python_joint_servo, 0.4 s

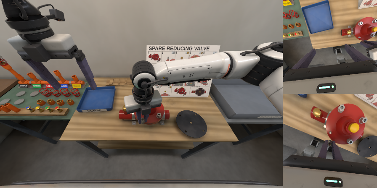R joints 94 15 -97 109 -88 83 -102, 358 -5 147, 0 0 -100, 27 -96 0, 18. L joints 134 51 -116 108 -62 92 -130, 409 250 319, 0 0 -100, -1 -100 0, 128. Torso joints 394. Base. Head 0 48. Camera 149 0 561, 67 0 -74, 0 -100 0
right.servo_j([1.647, 0.269, -1.687, 1.900, -1.533, 1.455, -1.786])
right.gripper.move(0.018)
left.servo_j([2.347, 0.888, -2.028, 1.879, -1.079, 1.602, -2.263])
left.gripper.move(0.128)
torso.move(0.394)
base.move(0.000, 0.000, 0.000)
head.move(0.001, 0.837)

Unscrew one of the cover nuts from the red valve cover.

right.servo_j([1.554, 0.284, -1.790, 1.983, -1.675, 1.378, -1.429])
right.gripper.move(0.000)
